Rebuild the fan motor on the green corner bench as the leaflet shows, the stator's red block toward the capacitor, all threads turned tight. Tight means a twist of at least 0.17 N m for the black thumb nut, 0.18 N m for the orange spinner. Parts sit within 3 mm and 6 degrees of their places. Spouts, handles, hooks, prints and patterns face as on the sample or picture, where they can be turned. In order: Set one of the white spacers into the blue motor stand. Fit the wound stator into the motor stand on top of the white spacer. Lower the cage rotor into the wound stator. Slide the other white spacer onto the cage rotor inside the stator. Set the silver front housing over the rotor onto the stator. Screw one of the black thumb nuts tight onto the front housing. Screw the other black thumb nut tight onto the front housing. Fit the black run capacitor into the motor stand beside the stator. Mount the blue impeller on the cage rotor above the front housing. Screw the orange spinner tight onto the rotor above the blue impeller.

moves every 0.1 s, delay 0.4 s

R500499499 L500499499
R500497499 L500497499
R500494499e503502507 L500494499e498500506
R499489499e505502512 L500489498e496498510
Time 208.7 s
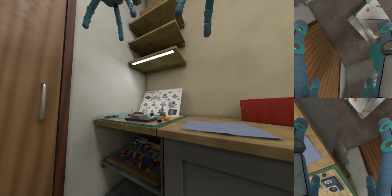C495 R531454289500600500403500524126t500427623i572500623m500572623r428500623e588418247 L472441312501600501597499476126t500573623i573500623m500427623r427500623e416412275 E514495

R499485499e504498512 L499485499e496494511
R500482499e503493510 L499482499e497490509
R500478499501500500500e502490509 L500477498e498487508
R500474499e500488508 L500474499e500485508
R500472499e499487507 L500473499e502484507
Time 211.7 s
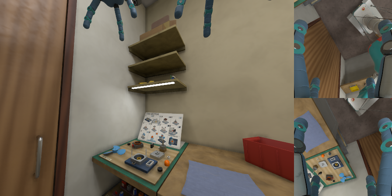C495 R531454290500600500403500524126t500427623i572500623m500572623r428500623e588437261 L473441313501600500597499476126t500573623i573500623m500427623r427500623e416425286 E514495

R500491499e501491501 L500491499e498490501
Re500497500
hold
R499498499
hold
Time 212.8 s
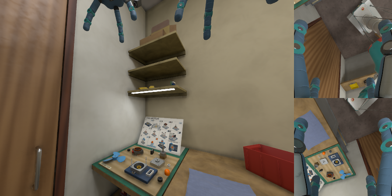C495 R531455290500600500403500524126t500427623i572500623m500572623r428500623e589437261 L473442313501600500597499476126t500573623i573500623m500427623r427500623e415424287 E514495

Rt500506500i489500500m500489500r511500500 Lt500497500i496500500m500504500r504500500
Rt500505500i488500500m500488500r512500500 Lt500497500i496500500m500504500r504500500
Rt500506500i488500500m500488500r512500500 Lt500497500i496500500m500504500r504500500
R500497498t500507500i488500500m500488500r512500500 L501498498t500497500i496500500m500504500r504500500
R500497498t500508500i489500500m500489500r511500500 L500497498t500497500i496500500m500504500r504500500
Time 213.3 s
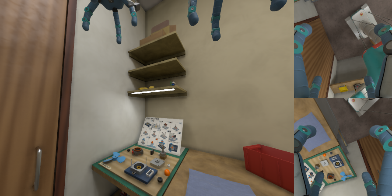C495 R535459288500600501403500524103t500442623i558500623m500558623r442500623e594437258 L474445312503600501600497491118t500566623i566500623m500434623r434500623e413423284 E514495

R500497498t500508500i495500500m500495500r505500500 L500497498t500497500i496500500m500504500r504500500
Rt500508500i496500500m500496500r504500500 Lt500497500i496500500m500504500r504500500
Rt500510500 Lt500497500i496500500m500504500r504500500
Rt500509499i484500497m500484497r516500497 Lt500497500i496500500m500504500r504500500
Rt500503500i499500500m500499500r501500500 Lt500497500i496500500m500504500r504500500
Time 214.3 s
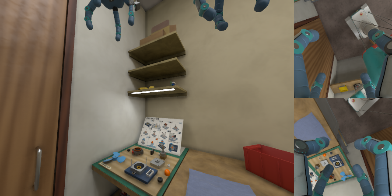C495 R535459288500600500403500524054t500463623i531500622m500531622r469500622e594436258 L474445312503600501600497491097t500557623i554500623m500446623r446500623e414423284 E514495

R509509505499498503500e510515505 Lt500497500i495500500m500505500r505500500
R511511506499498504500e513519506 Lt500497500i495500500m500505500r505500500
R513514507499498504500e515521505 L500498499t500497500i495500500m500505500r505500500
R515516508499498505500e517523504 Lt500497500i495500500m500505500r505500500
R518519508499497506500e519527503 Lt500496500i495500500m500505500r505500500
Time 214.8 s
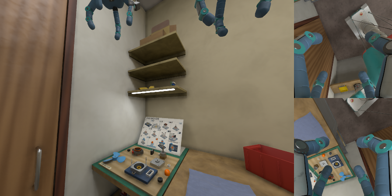C495 R536460289498600499403498523060t500463623i536500623m500536623r464500623e596438258 L474445312503600501600497491086t500551623i548500623m500452623r452500623e414423284 E514495

R520521509499497506500e520530502 Lt500496500i495500500m500505500r505500500
R522524509499498506500e521532500 Lt500495500i495500500m500505500r505500500
R524526508500499506500e523533497 Lt500495500i495500500m500505500r505500500
R526528507500499507500e523538496 Lt500495500i495500500m500505500r505500500
R528530505500499507500e523540493 Lt500495500i495500500m500505500r505500500
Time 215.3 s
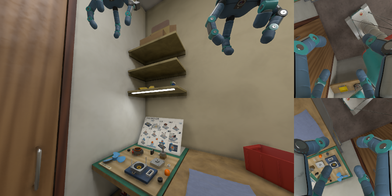C495 R544469294489599497402489519060t500463623i536500623m500536623r464500623e605450261 L474444312503600501600497491075t500547623i542500623m500458623r458500623e414423284 E514495

R529533504501500506500e523538488 Lt500495500i495500500m500505500r505500500
R531534502501501505500e522538485 Lt500495500i494500500m500506500r506500500
R533535499501501505500e523540480 Lt500495500i494500500m500506500r506500500
R534536497502502504500e521538476 Lt500494500i494500500m500506500r506500500
R535537494502503503500e520538473 Lt500494500i494500500m500506500r506500500
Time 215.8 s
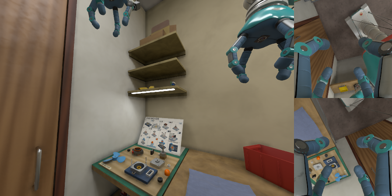C495 R557484298476597495404477517060t500463623i536500623m500536623r464500623e617470259 L474444312503600501600497491061t500540623i535500623m500465623r465500623e414423284 E514495

R535537491502503502500e519536469 Lt500494500i494500500m500506500r506500500
R536537488502503501500e516533468 Lt500494500i494500500m500506500r506500500
R536536484502503499500e515531464 Lt500494500i494500500m500506500r506500500
R535535481502503498500e513526463 Lt500494500i494500500m500506500r506500500
R535533479502503497500e512522460 Lt500494500i494500500m500506500r506500500
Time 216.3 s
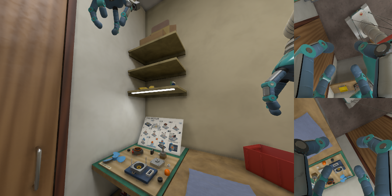C495 R575503299468595499407468519060t500463623i536500623m500536623r464500623e628490248 L474444312503600501600497491045t500531623i527500623m500473623r473500623e414423284 E514495

R534531477501503496500e510519460 Lt500494500i494500500m500506500r506500500
R532529475500502494500e508515461 Lt500494500i494500500m500506500r506500500
R531527473500502494500e506512462 Lt500494500i494500500m500506500r506500500
R529524472500502493500e504509464 Lt500494499i494500499m500506499r506500499
R527521472499501493500e503506465 Lt500494499i494500499m500506499r506500499
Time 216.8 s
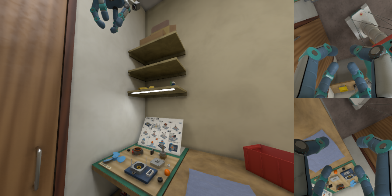C495 R594524291468595505408468523060t500463623i536500623m500536623r464500623e636506228 L474444312503600501600497491028t500523623i519500624m500481624r481500624e414423284 E514495

R525518473499500493500e502502468 Lt500495500
R523515473498500493500e502499470 Lt500496500
R520513474498500493500e501498472 Lt500497500i499500500m500501500r501500500
R518510476498499493500e500498475 Lt500493496i488500494m500512494r512500494
R516508478498499493500e500497478 Lt500499499i498500499m500502499r502500499
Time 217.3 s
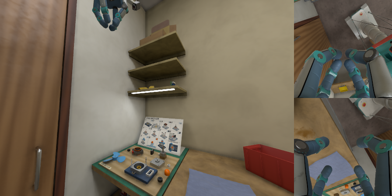C495 R611538277479598506406478526060t500463623i536500623m500536623r464500623e639511208 L474444312503600501600497491011t500514623i511500623m500489623r489500623e414423284 E514495

R514507480498499494500e500495480 Lt500494497i491500495m500510495r510500495
R512505483498499495500e499497485 Lt500498499i497500498m500504498r503500498
R510503485498499496500
R507502488498499497500
R505501491499499497500
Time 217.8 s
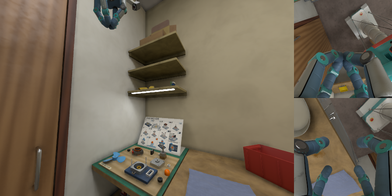C495 R622546264492600503404491526060t500463623i536500623m500536623r464500623e640510193 L474444312503600501600497491003t500508622i507500622m500493622r493500622e414423284 E514495

R503500494
R502500496
hold
hold
hold
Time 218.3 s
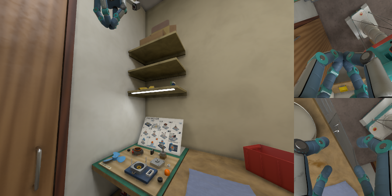C495 R627548257499600500403499525060t500463623i536500623m500536623r464500623e639509186 L474444312503600501600497491003t500508622i507500622m500492623r493500622e414423284 E514495

hold
hold
R499499500
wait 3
L501500499
L504504500499501500500
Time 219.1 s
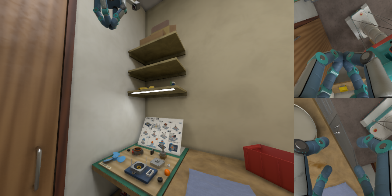C495 R628548256500600500403499524060t500463623i536500623m500536623r464500623e639508185 L474444312503600501600497491003t500508622i507500622m500492623r493500622e414423284 E514495

L508510500498503499500
L514518501496506498500e504504506
L520526501494508497500e507507509
L525533499493510496500e509511514
L528540497491512495500e510515518
R500499500 L531547494489513494500e512518520
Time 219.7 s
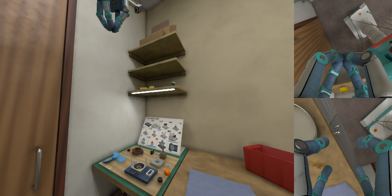C495 R628548256499600500403499524060t500463623i536500623m500536623r464500623e639508185 L477447312504600499599496488003t500508622i507500622m500492623r493500622e414424286 E514495

L534553489487513492500e513522521
L536557483486513490500e513526523
L537559477485512488500e513530524
L536559472483511486500e513534523
L536556467483508484500e512537522
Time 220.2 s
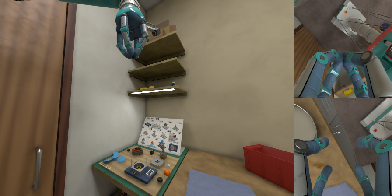C495 R628549256500600500403499524060t500463623i536500623m500536623r464500623e639508185 L492469310510598481594484469003t500508622i507500622m500492623r493500622e420430293 E514495

L535551464483505482500e510539520
L535545462483502481500e509541518
L534539463484498481500e507543516
L534531465485493480500e505543513
L533524468485490481500e502546511
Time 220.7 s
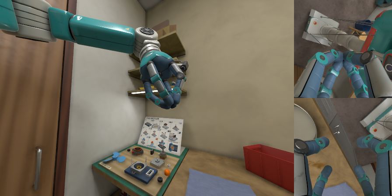C495 R628549256499600500403499524060t500463623i536500623m500536623r464500623e639509185 L510498297524585453581456461003t500508622i507500622m500492623r493500622e427447305 E514495

L531519471486487482500e503545508
L529514476487484483500e502543505
L526512481488481485500
L524510486488479488500
L520509491488478490500
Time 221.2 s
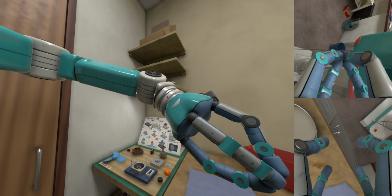C495 R628549256499600500403499524060t500463623i536500623m500536623r464500623e639509185 L531518276556551435558419486003t500508622i507500622m500492623r493500622e432470313 E514495

L516509494489478492500
L512511496490477495500
L508512499491477498500e499541490
L504513500491478500500
L499515501492478502500e497540486
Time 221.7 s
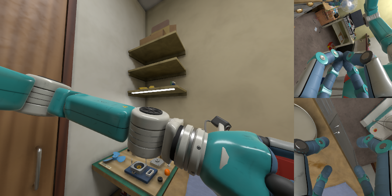C495 R628548256499600500403499524060t500463623i536500623m500536623r464500623e639508185 L545524269586522453535409523003t500508622i507500622m500492623r493500622e432493314 E514495

L496516501492479504500e497538485
L493516501493481506500e497535484
L490517501493483507500e497531484
L488517500494484508500e498528484
L487516499494485509500e498526484
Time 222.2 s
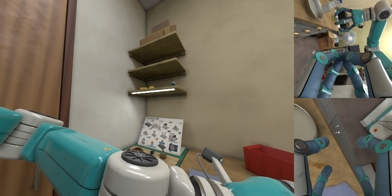C495 R628549256500600500403499524060t500463623i536500623m500536623r464500623e639509185 L547532270598516488519415549003t500508622i507500622m500492623r493500622e431515309 E514495

L487515498495487509500e498523484
L486514497495489508500e498521484
L486513497496491508500e498518486
L488511497496493507500e499515488
L489508497497494506500e499512489
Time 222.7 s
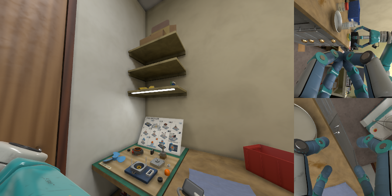C495 R628549256500600500403499524060t500463623i536500623m500536623r464500623e639509185 L541542270594530515514424564003t500508622i507500622m500492623r493500622e430532300 E514495

L491507497498495506500e499510491
L493505497498496505500e500507493
L495502498e500504496
L497500499499499501500e499503498
L499500500
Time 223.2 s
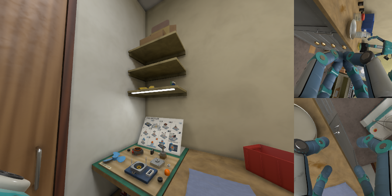C495 R628549256499600500403499524060t500463623i536500623m500536623r464500623e639508185 L535548269587542525514430570003t500508622i507500622m500492623r493500622e429541293 E514495

hold
hold
hold
hold
hold
L499499501
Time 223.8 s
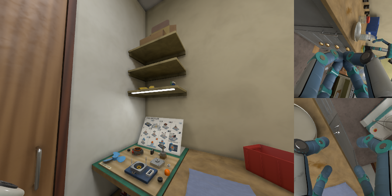C495 R628549256499600500403499524060t500463623i536500623m500536623r464500623e639508185 L532550269584547527514433572003t500508622i507500622m500492623r493500622e429543291 E514495

hold
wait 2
Le499504495
Le496515484
Le494524473
L500499499e494526468
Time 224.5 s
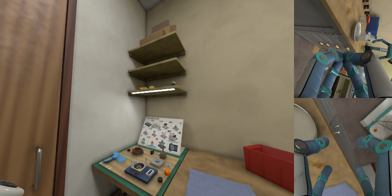C495 R628548256500600500403499524060t500463623i536500623m500536623r464500623e639508185 L532550269584547527514433572003t500508622i507500622m500492623r493500622e428543291 E514495

Le496525466
L500498500e497523464
Le499522463
L500498500e501519463
L500499500e501512474
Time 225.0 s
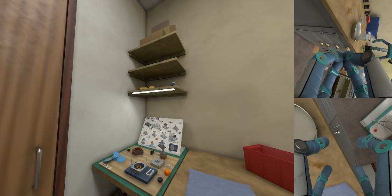C495 R628549256499600500403499524060t500463623i536500623m500536623r464500623e639508185 L532551269584547527515433573003t500508622i507500622m500492623r493500622e426551282 E514495

Le500504490
hold
hold
hold
hold
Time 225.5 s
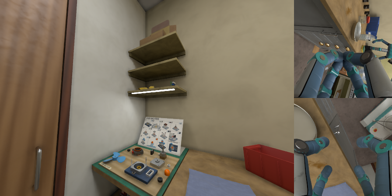C495 R628549256500600500403499524060t500463623i536500623m500536623r464500623e639509186 L532551269584548527515433573003t500508622i507500622m500492623r493500622e426561264 E514495

B500500508
B500500522
R499499500 L499499500 B500500540
R499499501 B500501555
R499499502499499499500 L499499501500499499500 B500502565
B500502570
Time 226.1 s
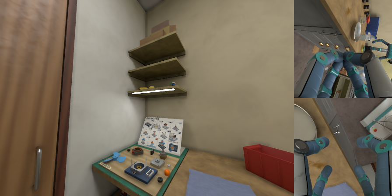C495 R628549256499600500403499524060t500463623i536500623m500536623r464500623e639509185 L532551269584547527515433572003t500508622i507500622m500492623r493500622e426561264 E514495

R500499500500500500500 L500499500500500500500 B500503571
R500499500 B500505565
L500499500 B500506556
B500507541
R500499499 B500509525
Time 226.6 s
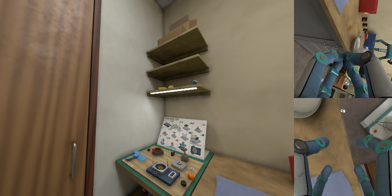C495 R628549257500600500403500524060t500463623i536500623m500536623r464500623e639508186 L532551269584547528514433573003t500508622i507500622m500492623r493500622e426562263 E514495

R500499498 B502510513
R500499497 L501499498 B510511514
R500499499 L500499500 B522511523
B534510524
L500500505 B543508527
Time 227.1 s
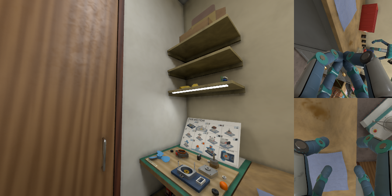C495 R628549257500600500403500524060t500463623i536500623m500536623r464500623e639508186 L532551269584547527514433573003t500508622i507500622m500492623r493500622e426561263 E514495

B551508540
R501499500 B557509549
R498498504 B560509555
B560507556
B558508553
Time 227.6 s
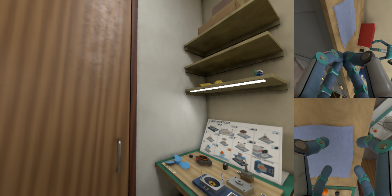C495 R628549256500600500403500524060t500463623i536500623m500536623r464500623e640508186 L532551269584547528514433572003t500508622i507500622m500492623r493500622e426561263 E514495

B554509544
B547510536
B538510526
R500499497 B527511512
R501498495 L500498496 B515513497
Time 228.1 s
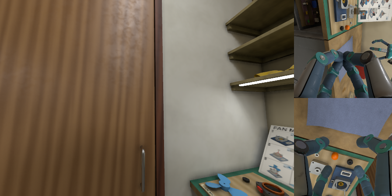C495 R628549257500600500403500524060t500463623i536500623m500536623r464500623e641508193 L532551269584547527514433573003t500508622i507500622m500492623r493500622e425561265 E514495

hold
hold
hold
hold
R500500502
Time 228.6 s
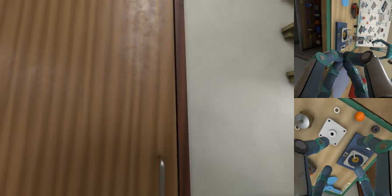C495 R627549256500600499403500524060t500463623i536500623m500536623r464500623e639508185 L532551269584547527514433573003t500508622i507500622m500492623r493500622e426561263 E514495

hold
hold
hold
hold
hold
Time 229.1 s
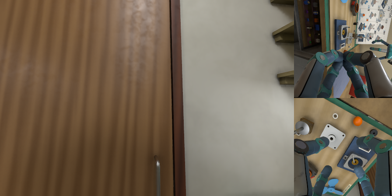C495 R628549256500600500403500524060t500463623i536500623m500536623r464500623e639508185 L532551269584547527514433573003t500508622i507500622m500492623r493500622e426561263 E514495

B500500500 E494503
E474513
E442529
E408546
R499498498 E380560
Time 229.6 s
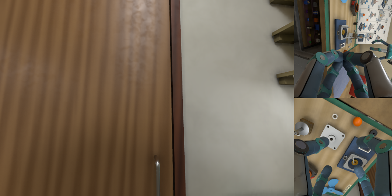C495 R628549256500600500403500524060t500463623i536500623m500536623r464500623e639508185 L532551269584547527514433573003t500508622i507500622m500492623r493500622e426561263 E514495

E364569
E361570
E373564
E398551
E433534
